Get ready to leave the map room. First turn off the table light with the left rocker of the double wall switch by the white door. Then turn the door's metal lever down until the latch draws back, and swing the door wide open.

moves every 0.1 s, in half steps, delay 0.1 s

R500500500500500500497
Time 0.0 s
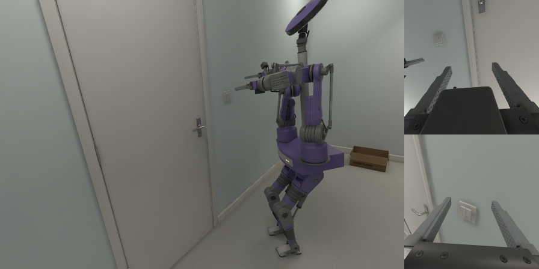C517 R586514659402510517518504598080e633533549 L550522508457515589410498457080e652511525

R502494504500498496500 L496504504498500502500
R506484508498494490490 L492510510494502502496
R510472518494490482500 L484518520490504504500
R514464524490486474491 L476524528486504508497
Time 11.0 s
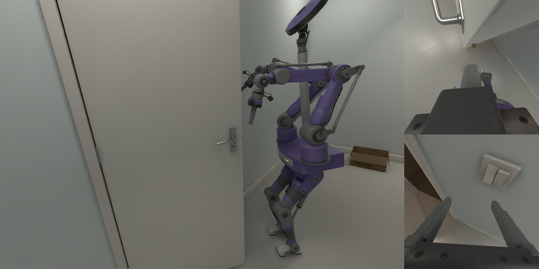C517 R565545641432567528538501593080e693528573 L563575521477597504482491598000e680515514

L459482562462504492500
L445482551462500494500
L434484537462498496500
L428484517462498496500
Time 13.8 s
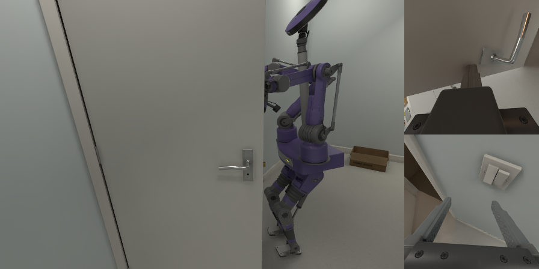C517 R565545641432568527538501593080e693528573 L547568438467573440483558580000e658511525

L477500396494506510500
L475500396494504510500
L471500398494504508500
L467502400496504508500
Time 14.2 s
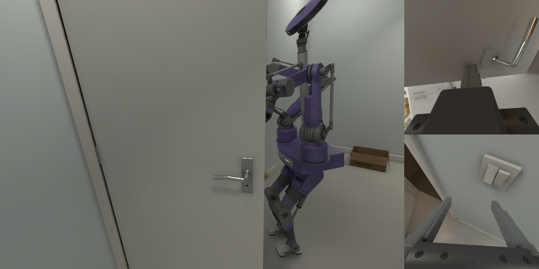C517 R565545640432568527538501593080e693528573 L542568416459568439482560578000e647511520

L465502400496506508500
L463500402496506508500
L461500402496504508500
L455500404496502508500
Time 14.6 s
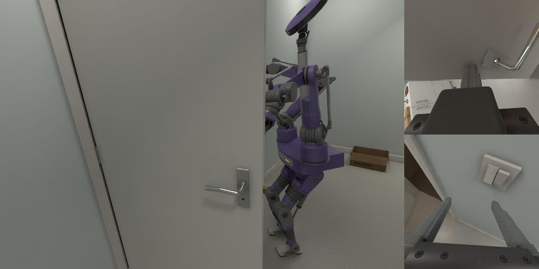C517 R565545640432568527538501593080e693528573 L535568394453563439481561577000e635513508

L453500406496502506500
L451500408496504506500
L451502412
L453502422498502504500
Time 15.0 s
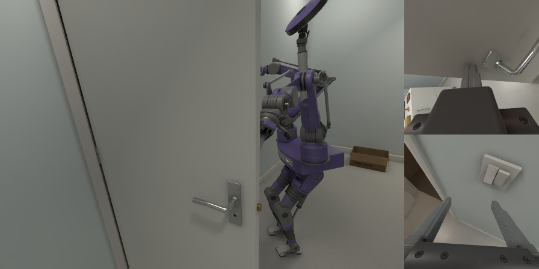C517 R565545640432568527538501593080e693528573 L525568374448560439480562576000e623520492

L455500432
L461498442498500502500
L468500452498500502500
L474500462
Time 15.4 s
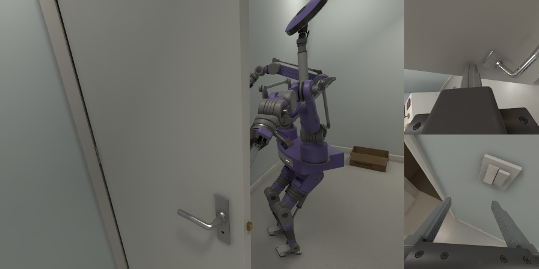C517 R565545640432568527538501593080e693528573 L516568359447558439480562576000e614530478

L480500470
L488500484
hold
hold
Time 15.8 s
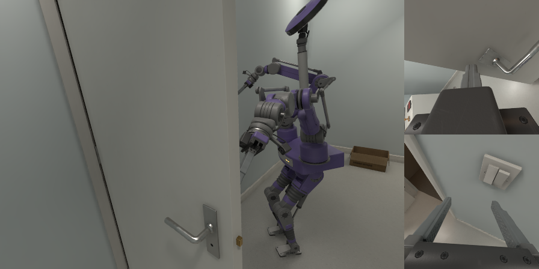C517 R565545640432568528538501593080e693528573 L512568352446558438480562576000e610537471

hold
L500500500
hold
L508496508
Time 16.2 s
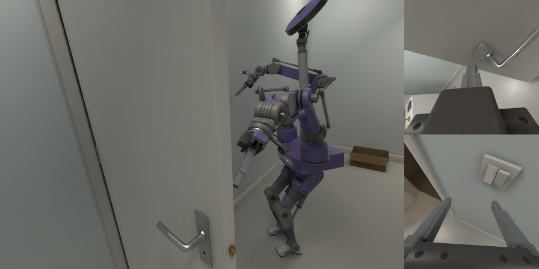C517 R565545640432568528538501593080e693528573 L512568352446557438480562576000e610537472

L520492522500500500540
L538482544
L555476561500500500540
L563472571500500500540
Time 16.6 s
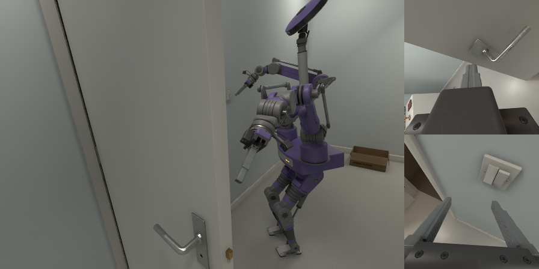C517 R565545640432568528538500593080e693528573 L516566357446557438480562576000e614531477

L563474569500500500540
L551478557502500500540
L534486540502500500538
L518494520
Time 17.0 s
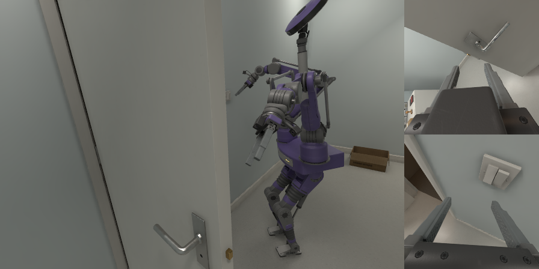C517 R565545641432568528538501593080e693528573 L528561371446557438479562575057e625519492

L506498506
hold
hold
hold
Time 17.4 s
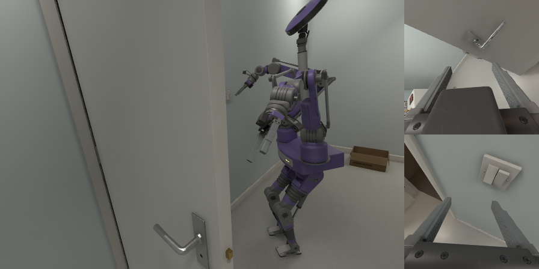C517 R565545640432568528538501593080e693528573 L531560374446557438479562576080e627517495

hold
hold
hold
hold
